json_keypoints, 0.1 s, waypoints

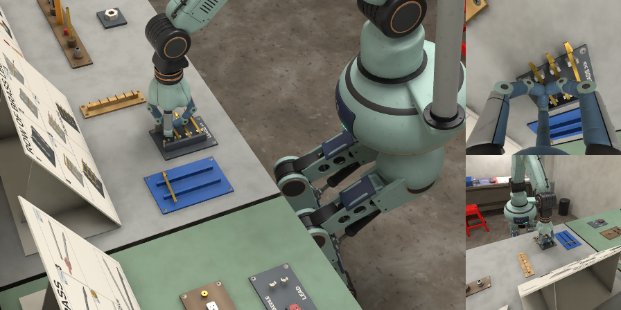R 482 126 822, 0 -1 -100, -74 67 0, 1, tips 0 -6 132, 9 6 132, -7 4 132. Camera 615 1378 2005, -15 -69 -71, -98 18 4
{"arm": {"points": [482.1, 126.3, 941.6, 489.7, 118.6, 821.7, 474.4, 132.4, 821.6], "thumb": [0.0, -6.0, 132.4], "index": [9.1, 6.0, 132.2], "middle": [-7.0, 3.8, 132.1]}}

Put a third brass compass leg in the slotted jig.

{"arm": {"points": [482.2, 126.3, 939.6, 490.1, 118.6, 819.7, 474.4, 132.5, 819.6], "thumb": [0.0, -5.0, 131.4], "index": [7.1, 4.0, 130.2], "middle": [-5.0, 2.8, 130.1]}}
